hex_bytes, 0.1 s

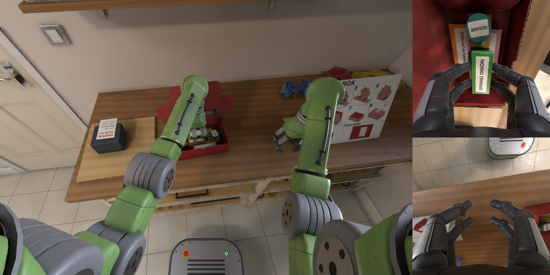R 301 560 352, 0 100 0, -100 0 0, 32, tips 18 -24 146, 18 24 147, -18 24 147, -18 -24 147. L -39 636 465, 0 100 0, 20 0 -98, 30, tips 18 24 146, 18 -23 146, -18 -23 146, -18 23 146. Base. Head 0 55. Camera 731, 0 82 57, 100 0 0

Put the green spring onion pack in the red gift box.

800800800800800800BF08008008008008008008008008008008008007FF7F4882800800800E10800800800800800800800800800800800800800800800800800
